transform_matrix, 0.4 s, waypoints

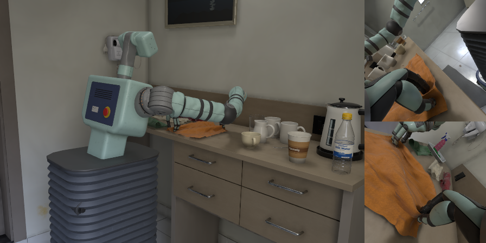R 641 -116 869, 7 -1 -100, 7 100 0, 0, tips 12 36 105, 20 43 106, 4 41 106. L 425 52 852, 0 0 -100, -4 100 0, 21, tips 13 -24 104, 17 -59 105, 3 -57 105. Base. Camera -782 -1291 1259, 68 71 -20, 73 -69 2
right matrix: -0.995 0.067 0.073 0.641 0.067 0.998 -0.006 -0.116 -0.073 -0.001 -0.997 0.869; gripper: 0.000; thumb: 0.012 0.036 0.105; index: 0.020 0.043 0.106; middle: 0.004 0.041 0.106
left matrix: -0.999 -0.035 0.000 0.425 -0.035 0.999 0.000 0.052 0.000 0.000 -1.000 0.852; gripper: 0.021; thumb: 0.013 -0.024 0.104; index: 0.017 -0.059 0.105; middle: 0.003 -0.057 0.105
base: 0.000 0.000 0.000

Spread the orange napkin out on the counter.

right thumb: 0.014 0.052 0.099; index: 0.016 0.030 0.100; middle: 0.004 0.035 0.102
left matrix: -0.999 -0.036 -0.001 0.425 -0.036 0.999 0.001 0.058 0.001 0.001 -1.000 0.852; gripper: 0.022; thumb: 0.013 -0.022 0.104; index: 0.017 -0.058 0.105; middle: 0.003 -0.055 0.105
